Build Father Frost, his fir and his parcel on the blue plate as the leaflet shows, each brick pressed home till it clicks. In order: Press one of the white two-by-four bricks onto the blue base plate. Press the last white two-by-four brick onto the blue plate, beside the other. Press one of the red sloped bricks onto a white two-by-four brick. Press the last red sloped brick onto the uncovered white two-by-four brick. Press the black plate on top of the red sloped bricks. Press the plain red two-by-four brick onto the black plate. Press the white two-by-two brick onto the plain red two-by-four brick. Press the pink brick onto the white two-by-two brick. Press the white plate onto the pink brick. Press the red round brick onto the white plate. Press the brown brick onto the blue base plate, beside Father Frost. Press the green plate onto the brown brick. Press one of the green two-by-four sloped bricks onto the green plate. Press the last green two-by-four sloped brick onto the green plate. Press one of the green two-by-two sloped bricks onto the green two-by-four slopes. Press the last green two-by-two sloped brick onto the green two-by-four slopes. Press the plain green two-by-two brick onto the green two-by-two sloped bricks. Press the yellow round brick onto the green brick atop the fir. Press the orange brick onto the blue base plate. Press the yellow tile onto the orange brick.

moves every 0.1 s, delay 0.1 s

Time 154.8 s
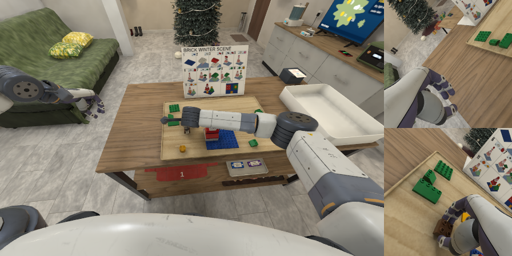C552 R494635354500600500492500600027t515525624i524567626m506567625r490540566l479539559e576579307 L402595343500600500474500403016t515469624i524438626m506438625r490460566l478461560e360549245 E505551

R500479500m499478490r500500497l501500497e501486504
R500484500i498478492r500500497
R500493500r500500497l500500498
Rr500500497l500500498
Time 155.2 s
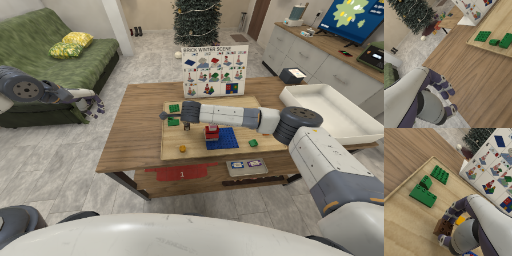C552 R494628354500600500492500600025t515527624i524567625m506567625r491540561l479539555e577575309 L402595343500600500474500403016t515469624i524438626m506438625r490460566l478461560e360549246 E505551

hold
Rr500501497l500501498
R502500502
R506499506
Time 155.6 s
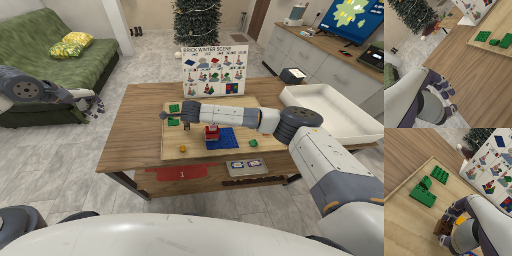C552 R494628354500600500492500600025t515527624i524567625m507567625r491541558l479540553e577575309 L402595343500600500474500403016t515469624i524438626m506438625r490460566l478461560e359549246 E505551

R515499513r499501499l500501499
R526498521
R538497527
R546496528r500501499l500501499
